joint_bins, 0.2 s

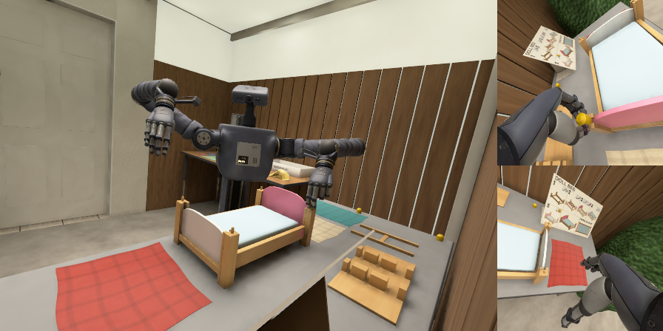R joints 11 120 6 120 105 -57 34, 443 -360 293, 0 0 -100, 100 0 0, 96, tips 15 -12 123, 21 106 124, 4 106 125, -13 107 122, -28 104 102. L joints 108 55 -103 116 83 -53 24, 516 152 158, 2 3 -100, -76 65 0, 15, tips 16 -31 124, 24 -63 125, 6 -60 125, -11 -43 56, -22 -42 50. Torso joints 590. Base. Camera 1195 -282 390, -95 26 -16, 24 96 13

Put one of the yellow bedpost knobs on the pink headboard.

127 128 128 128 128 128 128 255 128 128 128 128 128 128 128 128 128 128 128 128 128 128 128 127 128 128 128 127 129 128 0 128 125 126 127 129 127 128 128 128 128 128 128 128 128 128 128 128 128 128
